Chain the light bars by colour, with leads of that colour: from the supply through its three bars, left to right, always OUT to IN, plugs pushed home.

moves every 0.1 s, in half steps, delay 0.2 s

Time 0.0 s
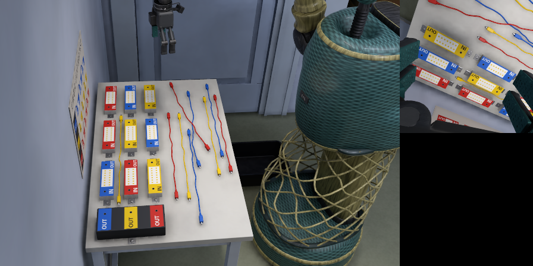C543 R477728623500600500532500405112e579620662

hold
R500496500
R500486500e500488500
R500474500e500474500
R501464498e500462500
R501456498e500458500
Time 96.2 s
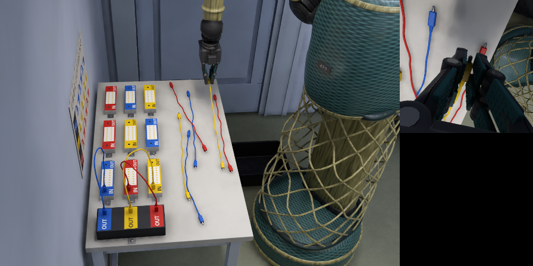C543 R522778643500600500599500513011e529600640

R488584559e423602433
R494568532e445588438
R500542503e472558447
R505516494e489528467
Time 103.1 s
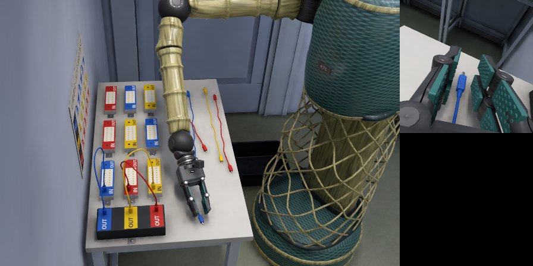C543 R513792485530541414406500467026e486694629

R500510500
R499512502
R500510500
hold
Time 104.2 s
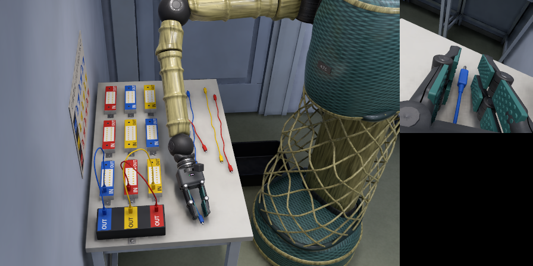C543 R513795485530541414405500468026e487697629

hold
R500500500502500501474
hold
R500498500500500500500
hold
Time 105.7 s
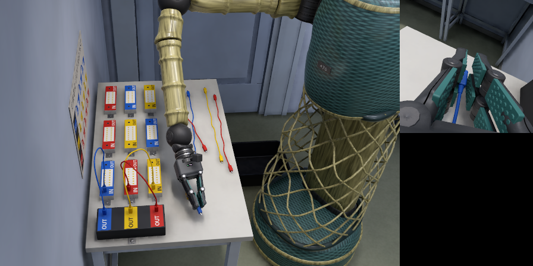C543 R509784492531546417407499464011e487680632

R471480552534476516500e557358425
R469482560538472520500e574360413
R466482569541470523500e590366401
R465480573542468528500
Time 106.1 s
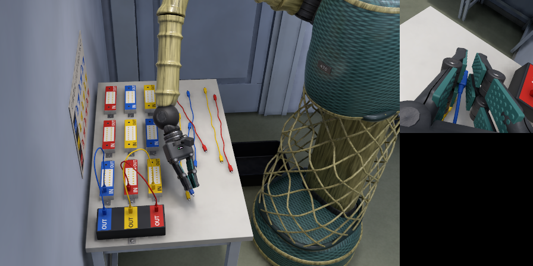C543 R503779505538567436414499448011e498651620

R462482571540468530500
R452486567539468531500
R442490561536468534500
R432496547535468536500
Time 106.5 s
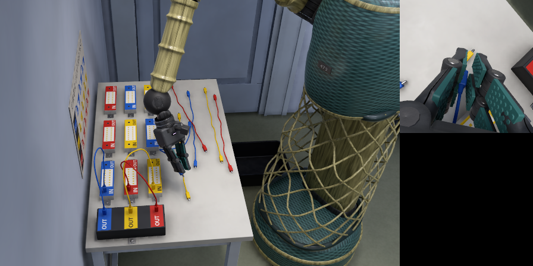C543 R494776520533588466429499430011e517631601

R426500533532468539500
R419504520530468542500
R414508513527468542500
R414510513526468544500
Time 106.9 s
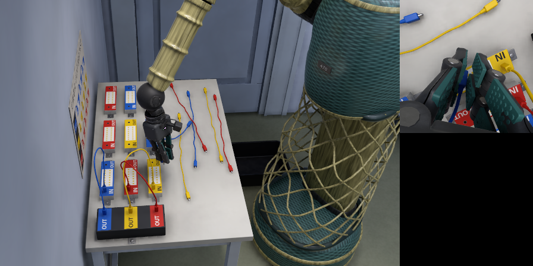C543 R478776528511599492447499415011e532628583

R413510514521468545500
R413510514517466547500
R412512516514468547500
R402514518511474542500
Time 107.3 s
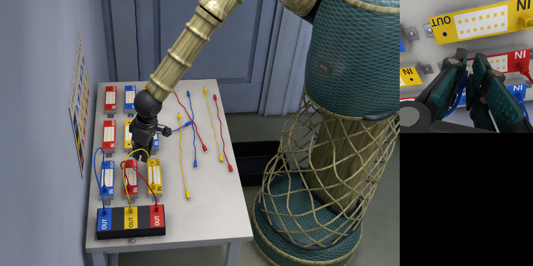C543 R459778531480598506469499405011e542634568

R405518515508480531500
R430526510504488517500
R463528505
R487516502
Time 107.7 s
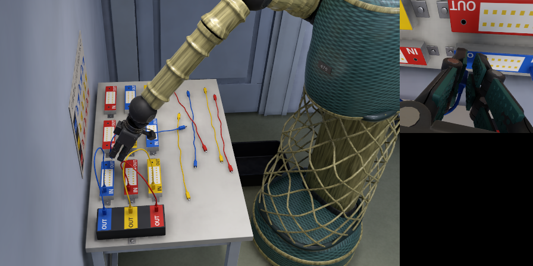C543 R440782534458591507484500401011e543645562

R500506500
hold
hold
hold
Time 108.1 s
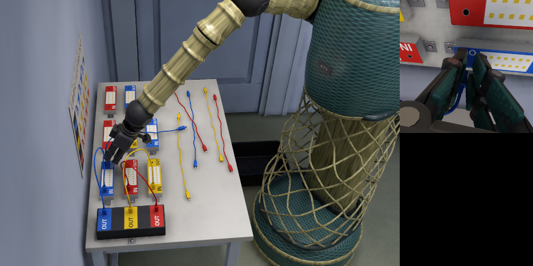C543 R438785534457590507484500401011e542647561

hold
R500498500
hold
R498502499
R498506499502500501500
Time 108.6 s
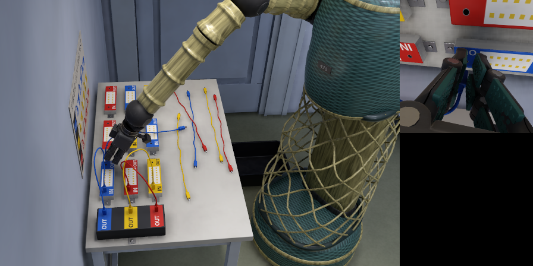C543 R438785535457590507484500401011e541647561

R497510500
R498510499500500503500
R498510499
R500510500
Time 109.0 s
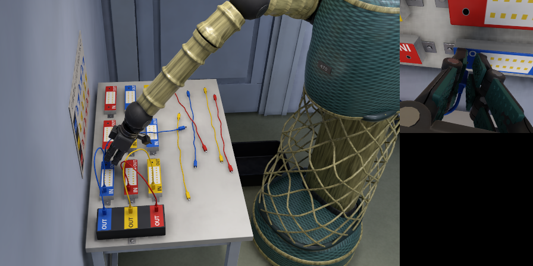C543 R438786534456590507484500401011e542649560

R500510500
R501510498
R501510498
R500512500
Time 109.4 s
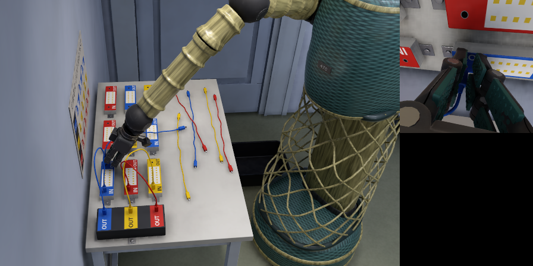C543 R437789534456589507484500401011e541651559

R500514500
R502516501
R500520500500500497500
R500522500
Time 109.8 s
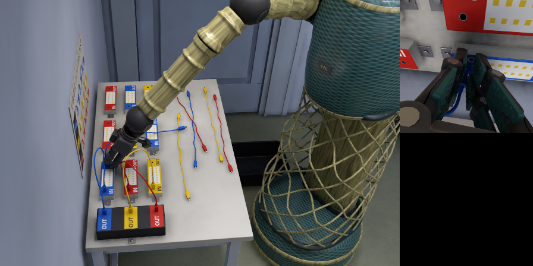C543 R437790534455589507484500401011e542652558

R500526500500500494500
R502526501
R502526501
R502530501
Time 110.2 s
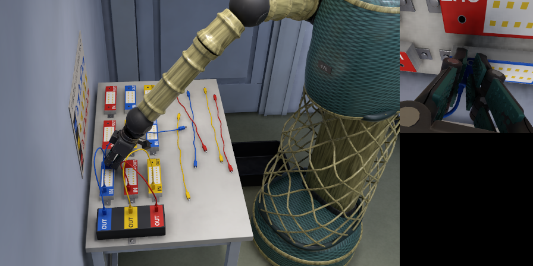C543 R437791534455589507484500401011e541654558

R502534501499500492500
R502540501
R502544501
R496504499500500500500
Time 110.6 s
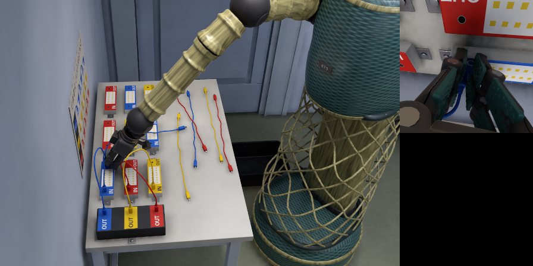C543 R437791534455589507484499401011e541654558

hold
hold
hold
hold
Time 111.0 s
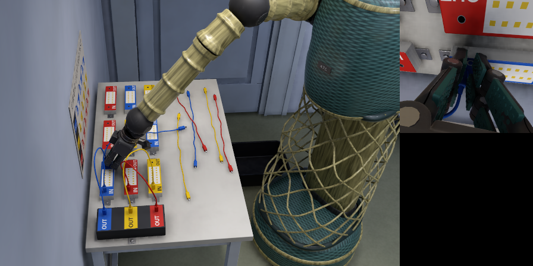C543 R437791534455589507484500401011e541654558

hold
R496508499
hold
R496510499
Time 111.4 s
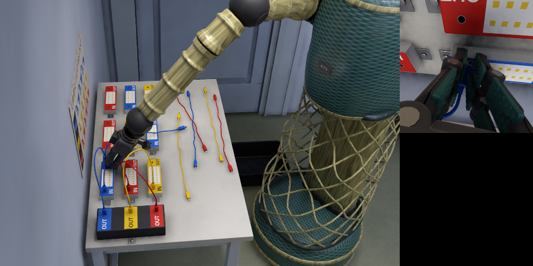C543 R437791534455589507484499401011e541654558

hold
hold
R498502499
hold
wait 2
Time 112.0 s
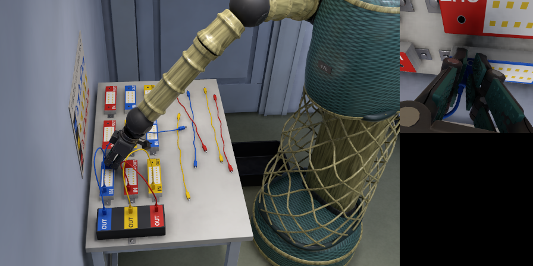C543 R437791534455589507484499401011e542653558

R500500500
hold
hold
hold
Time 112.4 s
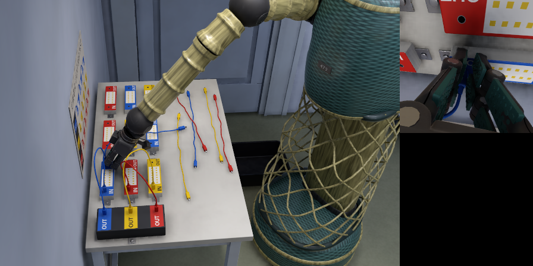C543 R437791534455589507484499401011e541653558

R500500500500500500515
hold
hold
hold
R501498498
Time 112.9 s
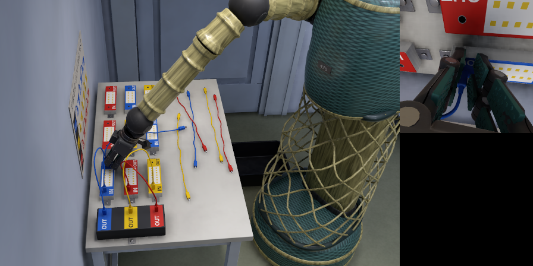C543 R437791534455589506484499401026e541653558

R510486498
R527472500501500498500
R560458510499496489500
R587454523497490476500
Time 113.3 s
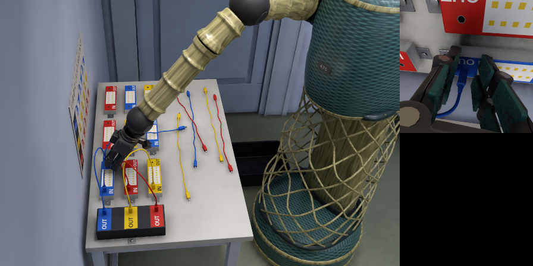C543 R439789534455589507484499401026e544650558

R590464531495486463500e465408589
R584480534497482452500
R582488534496480446500
R580488533498478445500
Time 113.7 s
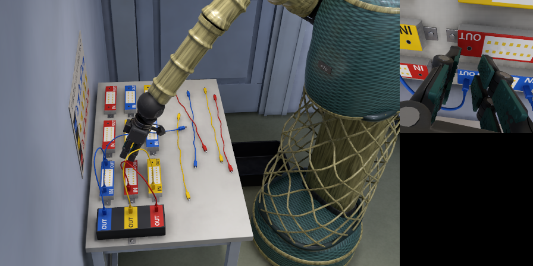C543 R456781539473596502492500400026e538631575

R582486534501478445500
R580488533503480444500
R576492535506480444500
R569496542508478446500
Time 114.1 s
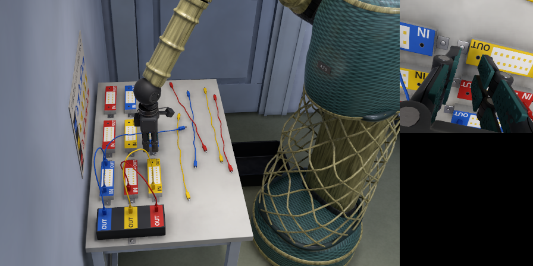C543 R474778547511599501508500400026e523627596

R560500556508478446500
R550502568511480445500
R532508576515480447500
R520512581516480448500
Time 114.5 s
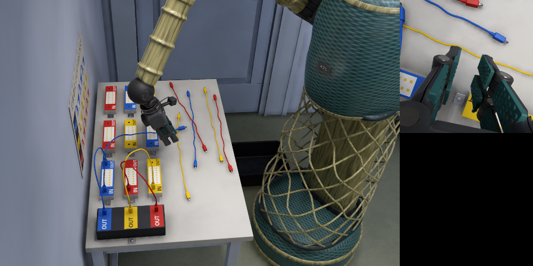C543 R488777557547587511524500403026e512635606

R513516583518478449500
R507518586519480451500
R509526590518482458500
R510536586515486468500
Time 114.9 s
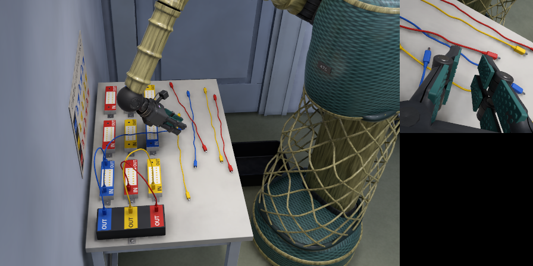C543 R492780577574558532540500408026e502651609

R510540559510492482500
R506536527
R503522508501498498500
hold
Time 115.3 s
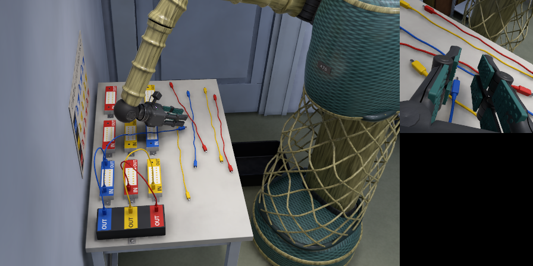C543 R494788590580544541546500411026e498662609

hold
hold
R498502499
R500506497500498503500
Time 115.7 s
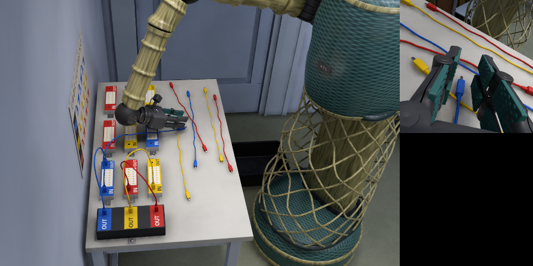C543 R494789590580544542546500411026e498663609

R500510497499496504500
R500510497
R500510497499496502500
R501512498
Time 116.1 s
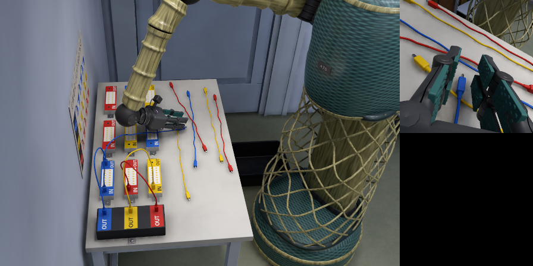C543 R493791590578546543548500412026e498664608

R501512498
R501510498
R501510498
hold
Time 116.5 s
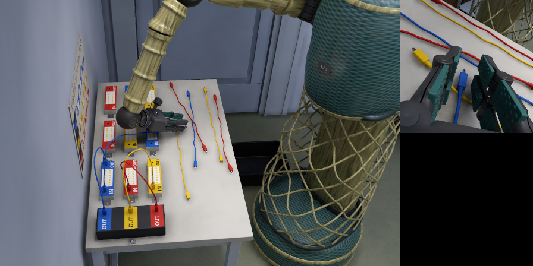C543 R493793589577546544549500413026e498666607

R500504500
hold
hold
R500500500
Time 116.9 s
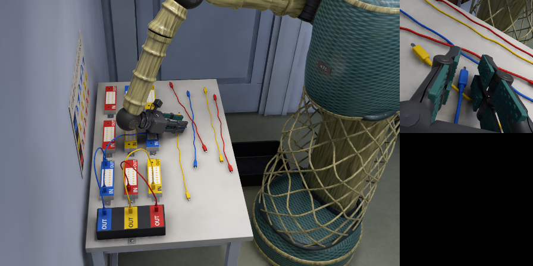C543 R493794589577546544549500413026e498667607

hold
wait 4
R502500501500500500474
hold
hold
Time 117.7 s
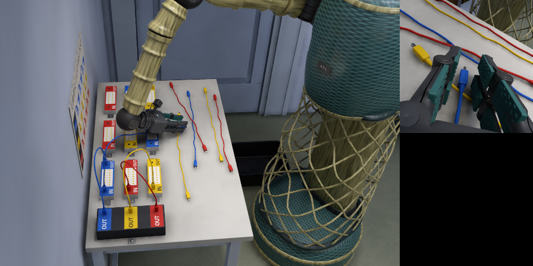C543 R493794589577546544549500413026e498667607

R501500498
hold
hold
hold
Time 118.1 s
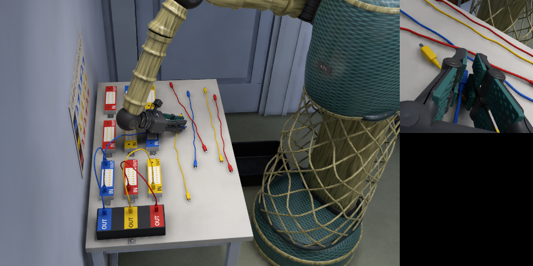C543 R493794589577546544549500413011e498667607

hold
R500480497
R497458495499500504500
R488448487491500519500
R483452480481500534500
R483462477476500543500
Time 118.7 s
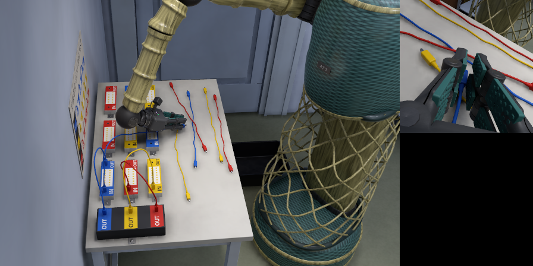C543 R492788588574552542549501413011e500658608

R483474477473500549500
R483482477472500550500
R483486477471500552500
R480490477472502553500
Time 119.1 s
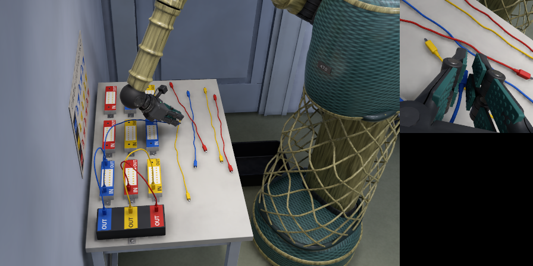C543 R489782583555577531549500413011e508636613

R480492474474502551500
R480494474472500550500
R480496474471500552500
R477498475472500553500
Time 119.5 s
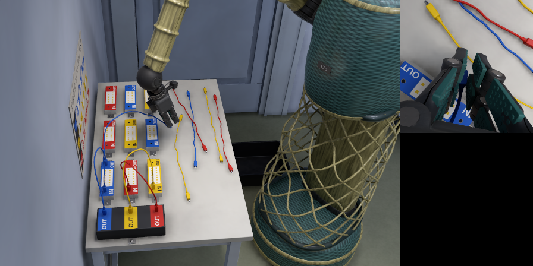C543 R485781578521597512548501412011e518620615

R476500473474500551500
R474504469474502551500
R472508468475502547500
R476514473485500529500
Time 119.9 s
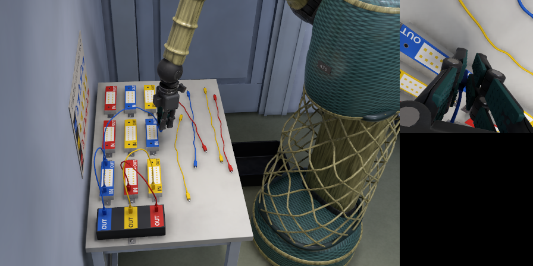C543 R479780573483598491548500412011e530614603

R480522480495500512500
R488518492
R497508497
R501500498
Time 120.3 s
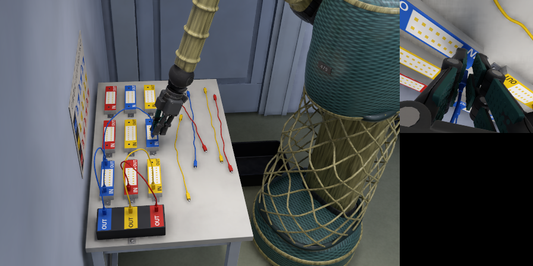C543 R474784567466592482547500412011e533618594

hold
R500500500
hold
hold
